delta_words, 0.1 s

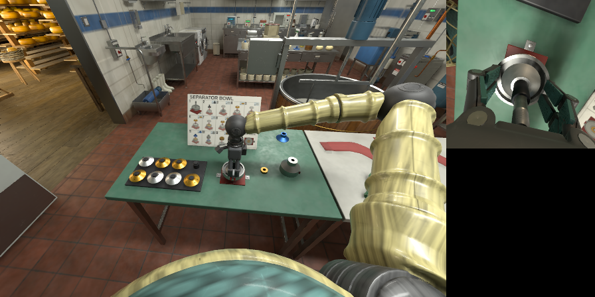R 51 576 501, 0 100 -1, 9 1 100, 84. Head -16 42. Camera 653, 0 68 74, 100 0 0

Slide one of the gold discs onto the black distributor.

R up 4
